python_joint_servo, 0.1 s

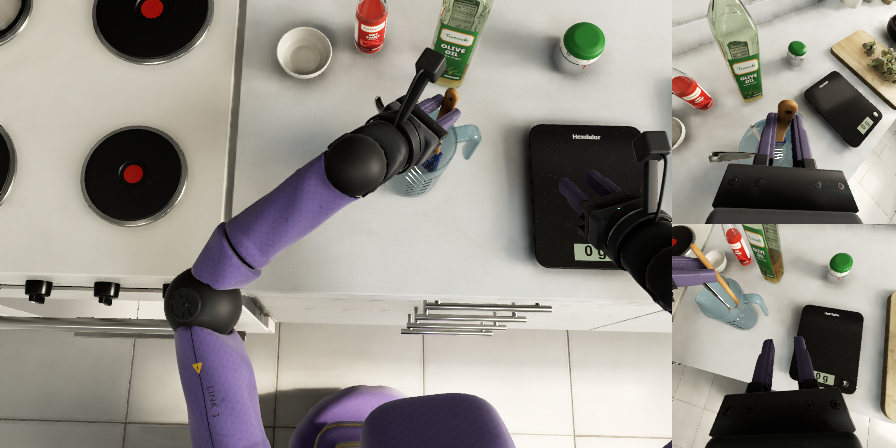R joints 92 65 -53 117 -103 78 -147, 429 -189 210, 72 24 -65, 31 -95 -1, 22. L joints 98 23 -72 80 76 -52 -164, 525 -34 193, 60 -60 -53, -69 -72 2, 16. Torso joints 332. Camera 187 84 915, 26 1 -97, 3 -100 0
right.servo_j([1.608, 1.131, -0.933, 2.033, -1.798, 1.366, -2.572])
right.gripper.move(0.022)
left.servo_j([1.709, 0.407, -1.262, 1.390, 1.322, -0.900, -2.864])
left.gripper.move(0.016)
torso.move(0.332)

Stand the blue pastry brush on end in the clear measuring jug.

left.servo_j([1.703, 0.373, -1.287, 1.365, 1.301, -0.907, -2.877])
left.gripper.move(0.032)
